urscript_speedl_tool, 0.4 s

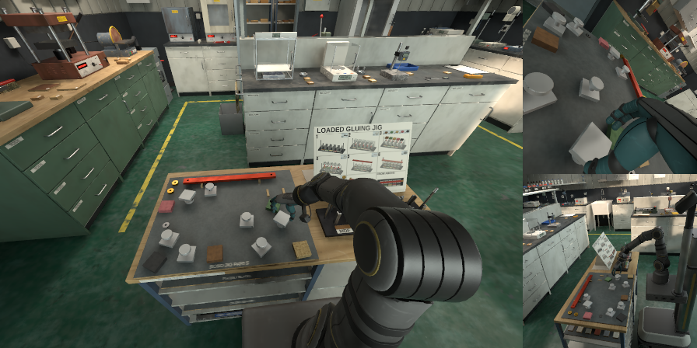R 75 557 412, 0 100 0, -82 0 57, 56, tips 13 5 105, 18 74 106, 4 74 105. Base. Camera 631, 0 67 75, 100 0 0

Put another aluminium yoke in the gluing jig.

speedl(in_tool([0.000, 0.001, 0.055, 0.00, 0.00, 0.00]), a=5)
rq_move(76)
set_thumb([0.000, 0.000, 0.000])
set_index([0.000, 0.000, 0.000])
set_middle([0.000, 0.000, 0.000])
set_base([0.000, 0.000, 0.000])
